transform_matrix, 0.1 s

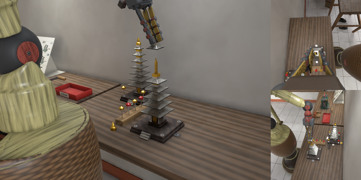R 492 -95 369, 1 -41 -91, -100 0 -1, 19. Base. Camera -257 -604 514, 73 59 -35, 61 -79 -5
matrix: 0.000 -1.000 0.010 0.492 -0.913 -0.004 -0.408 -0.095 0.408 -0.009 -0.913 0.369; gripper: 0.019
base: 0.000 0.000 0.000

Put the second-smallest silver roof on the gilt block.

matrix: -0.008 -1.000 0.006 0.493 -0.913 0.005 -0.408 -0.096 0.408 -0.009 -0.913 0.357; gripper: 0.000
